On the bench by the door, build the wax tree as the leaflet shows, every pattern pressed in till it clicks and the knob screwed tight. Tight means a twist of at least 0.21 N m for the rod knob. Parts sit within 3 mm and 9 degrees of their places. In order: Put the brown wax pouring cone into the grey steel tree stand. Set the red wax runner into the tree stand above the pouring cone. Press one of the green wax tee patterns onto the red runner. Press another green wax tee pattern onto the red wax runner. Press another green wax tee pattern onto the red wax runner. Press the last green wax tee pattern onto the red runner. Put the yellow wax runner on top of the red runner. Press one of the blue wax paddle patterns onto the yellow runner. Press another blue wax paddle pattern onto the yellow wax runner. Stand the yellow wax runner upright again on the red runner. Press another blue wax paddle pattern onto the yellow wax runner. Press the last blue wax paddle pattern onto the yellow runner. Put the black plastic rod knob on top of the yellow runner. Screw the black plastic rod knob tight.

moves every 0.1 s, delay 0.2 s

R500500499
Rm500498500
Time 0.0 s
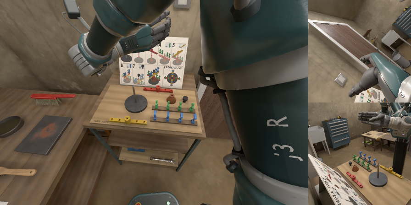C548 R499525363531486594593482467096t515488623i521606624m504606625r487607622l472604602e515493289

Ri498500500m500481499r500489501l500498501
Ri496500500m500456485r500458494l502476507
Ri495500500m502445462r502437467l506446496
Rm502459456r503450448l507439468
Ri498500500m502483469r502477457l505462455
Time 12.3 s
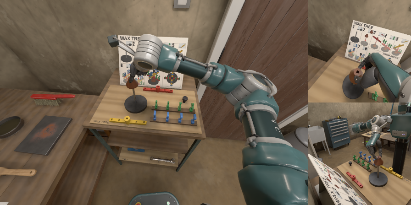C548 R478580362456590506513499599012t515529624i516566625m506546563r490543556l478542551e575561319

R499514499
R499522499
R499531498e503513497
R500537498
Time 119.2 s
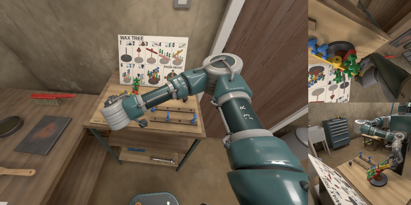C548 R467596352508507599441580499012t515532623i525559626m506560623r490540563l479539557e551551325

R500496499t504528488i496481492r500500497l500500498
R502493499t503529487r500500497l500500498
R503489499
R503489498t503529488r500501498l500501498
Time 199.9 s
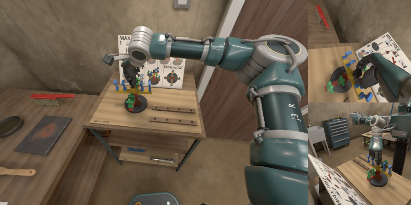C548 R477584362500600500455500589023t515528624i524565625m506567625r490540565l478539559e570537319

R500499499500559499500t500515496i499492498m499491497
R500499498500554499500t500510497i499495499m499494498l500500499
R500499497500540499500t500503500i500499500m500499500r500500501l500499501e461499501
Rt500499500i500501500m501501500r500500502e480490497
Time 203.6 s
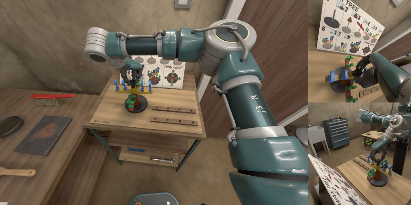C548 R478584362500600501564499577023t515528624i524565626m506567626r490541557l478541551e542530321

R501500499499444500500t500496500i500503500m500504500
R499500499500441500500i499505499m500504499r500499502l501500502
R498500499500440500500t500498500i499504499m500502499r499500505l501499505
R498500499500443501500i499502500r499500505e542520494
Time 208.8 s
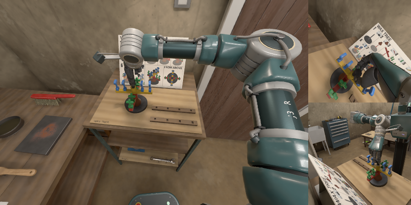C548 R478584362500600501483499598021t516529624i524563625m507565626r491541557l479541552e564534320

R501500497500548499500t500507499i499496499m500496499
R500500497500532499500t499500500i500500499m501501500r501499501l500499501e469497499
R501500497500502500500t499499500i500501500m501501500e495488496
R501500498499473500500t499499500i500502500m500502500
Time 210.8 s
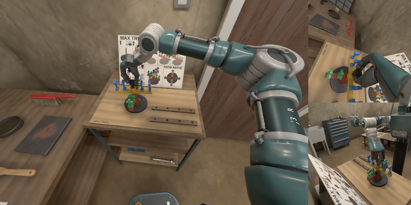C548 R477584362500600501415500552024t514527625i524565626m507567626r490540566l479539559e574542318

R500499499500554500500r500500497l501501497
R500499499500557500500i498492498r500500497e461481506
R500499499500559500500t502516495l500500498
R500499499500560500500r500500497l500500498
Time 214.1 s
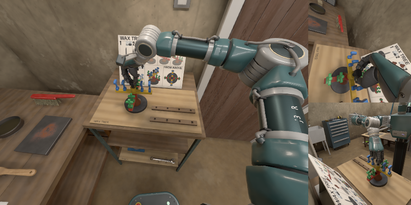C548 R477584362500600501428499570021t514528624i523563625m506565625r491540560l479539554e574538318

R500500499500534499500i498486495e478486503
R500501499500534499500r499501498l500501499
R501501499500535500500
R501501499500536500500e470491503
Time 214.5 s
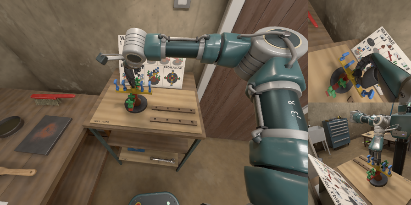C548 R477585362500600501468499595020t512529624i524562625m507565625r491541558l479540552e567533319

R501500499500535499500t509530488m499482492r500502499l500501499
R501500498499535499500
R501500498499535500500t511530488
R501500497500533500500
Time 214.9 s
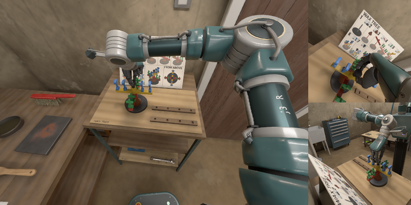C548 R477584363499600501515499599020t510529624i525562625m507565625r490541556l478542551e556529320

R501500497500522499500t513531488
hold
hold
R501500497499501500500t514531487
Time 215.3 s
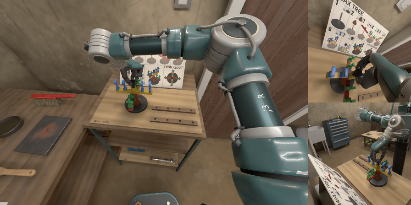C548 R478584362500600502554499584019t510529623i525562625m507565625r490543556l478542551e546529321

hold
Rt515531487m498481491
hold
R501500497499503500500e497497499
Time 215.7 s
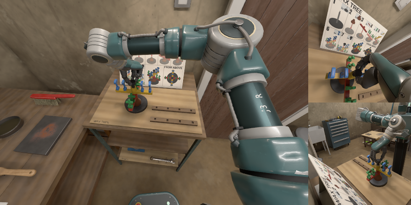C548 R478584362500600501555499583019t510529623i525562625m507565625r490543556l478542551e545529321

R501501498499507500500e493499500
R501501498499511500500t514530488i495485495
R501501497499512500500
R500501497499512500500
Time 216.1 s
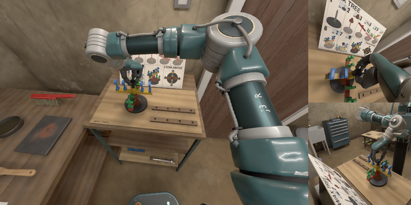C548 R478585362500600501560499580019t512530623i526563625m506565625r490543556l478542551e544528321

R500501497499512500500t514531487i496483494m500483492
R499501498499510500500
hold
hold
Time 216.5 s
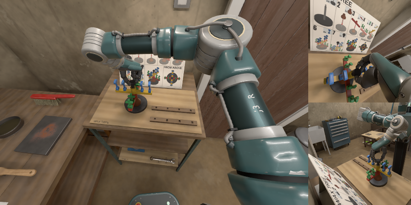C548 R478585362500600501572499570020t514529624i524565626m506563625r490543556l478542551e540529321

R498501499
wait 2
Rt507516495i498490497m499492497
Rt501500500i500499500m500499500
Rt500499500i500501500m500501500
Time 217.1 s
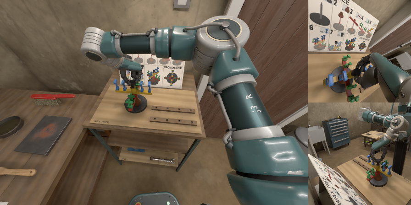C548 R478585362500600500573499568020t514529624i524565626m507563624r490543556l478542551e538530321

Rt501499500i500502500m500502500
Rt501499500i500502500m500503500
Rt501498500i500502500m500503500
Rt501494500i499505499m500507500r500500503l500498503
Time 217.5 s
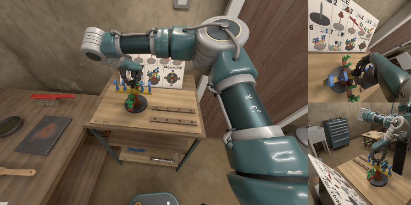C548 R478585362500600500574500568024t514527624i525567626m507565625r490543556l478542551e538530321

Rt501496500i499504499m500507500r500499504l500499503
Rm500504500r500498507l501498506
Ri500500501l500499504
Ri500499500m500499500r500501503l500500503
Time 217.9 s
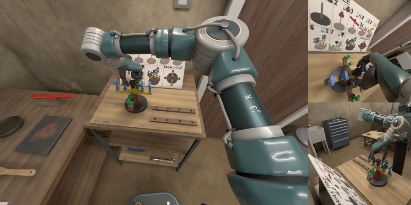C548 R478585362500600500574500568035t515522624i524572625m507572625r490542559l478541553e539530321

Ri500499500r500500502l500500502
Rr500500502
hold
Rr500499501l501500501
R499499499500499500500r500499501
R499499499500491500500
R499499500500482500500l500499501
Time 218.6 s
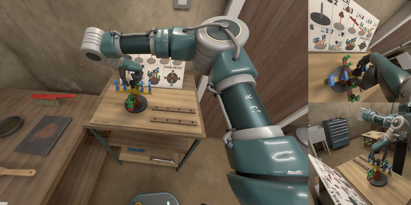C548 R478585362500600500574500568034t515522624i524571625m507572625r490541565l478540558e539530321

R500499500500477500500
R500498500500475500500e522495498
R499498500501468500500
R499499499501463500500
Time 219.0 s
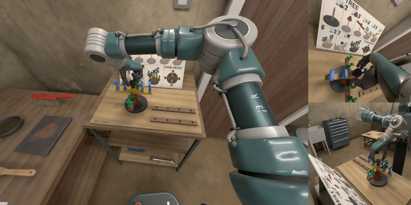C548 R478585362500600500559500581034t515522624i524571625m507572625r490540566l479539560e543529321

R500500499501473501500
hold
R498499499500498500500
Rt500502500i500498500m500498500
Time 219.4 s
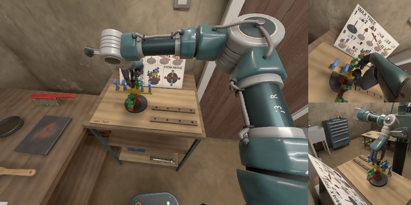C548 R478584363500600501519499598034t515522624i524571625m507572625r490540566l479539560e554529320

Rt500504500i500495500m500496500
hold
Rt500503500i500495500m500496500
Rt500503500i500495500m500496500
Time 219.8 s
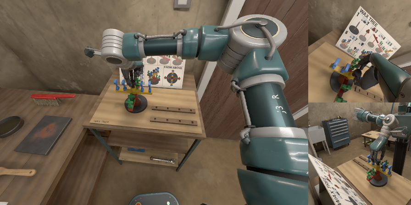C548 R477584362500600500517499598031t515524624i524569625m507570625r490540566l479539560e555529320

Rt500503500i500495500m500496500
Rt500498501i500501500m500496501
Rt501510497i499494498m499496498r500500499l500500499
Rt502523493i498488496m499491496r500500497l501500497
Rt502525492i498487496m499491495
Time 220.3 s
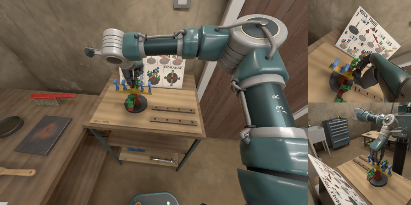C548 R478584363500600501518499598025t515525625i524565626m507565626r490540566l479539560e555529320

Rt502521493i498489496r500500497l501501497
R500501499500502500500t502521493i498488496m500490496r500500497l501501497
R500501499500504500500r500500497
R500501499500510500500r500500497l500500498
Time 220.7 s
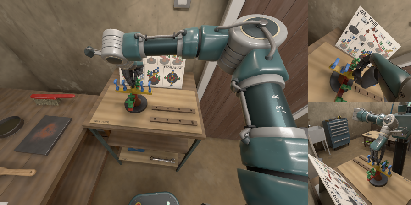C548 R478584362500600501518499598021t515528624i524564625m506564624r490540562l479539556e555529320

R499501499500515500500t502524492i498486496m499489496r500500497l500500498
R499501499500518500500t504527490i498485495m499487495l500500498
R500501498499518500500t506530488i497484495m499485494r500501498l500501498e484497500
R500501498499517499500
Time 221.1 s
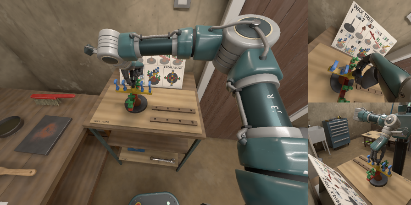C548 R477584363500600501532499595020t512528624i524563625m506565625r491540559l479540553e552529321

R500501498500516499500t509530488
R501501498500515499500m499484493r499501499l500501499
R501501498499514500500
R501501498499511500500t513530488i497485494r499501499
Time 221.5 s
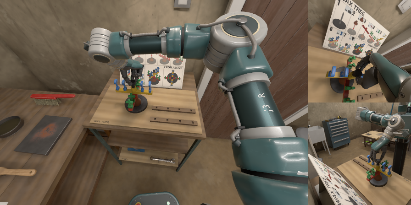C548 R477584363500600501552499585019t509529623i524562625m506565625r491541557l479541552e546528320

R501501498500509500500
Rt516530488r500502499
hold
R501501498499502500500
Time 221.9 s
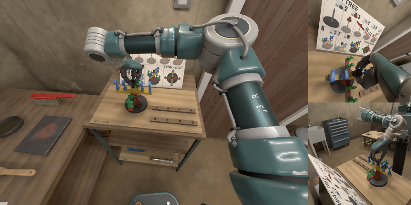C548 R478584363500600501563500578019t507529623i525561625m506565625r490542556l478542551e542529321

Rt518530488i496485494
hold
hold
Rt510516496i498492498m500492497
Rt499500500i500499500m500500501
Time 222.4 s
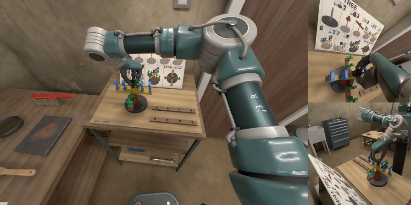C548 R478584363500600500564500577019t509529623i525562625m506564625r490543556l478542551e542529321

Rt500499500i500501500m500501500
Rt500499500i500501500m500502500
Rt501499499i500501499m500503499
Rt501498500i500502500m500503500
Rt503493500i500508499m500507500r500498504l500500502
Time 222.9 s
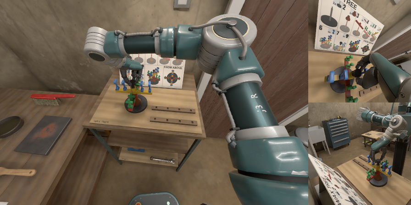C548 R478585363500600500564500576023t508527623i525564626m506566625r490543556l478542551e542529321

Rt505494501i499509500m500504500r500499504l500499503
Rt505496501i499505500r500498507l501498506
hold
Rt502501500i499499500r500500503l500500503
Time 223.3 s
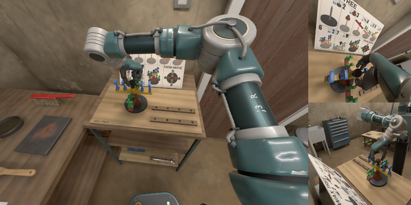C548 R478585363500600500565500576035t511522623i525571625m506572625r490542559l478541553e541529321

Rm500501500r500500502l500500502
Rr500500502l500500502
hold
Rr500500502
R499498499
R499490499l500499501
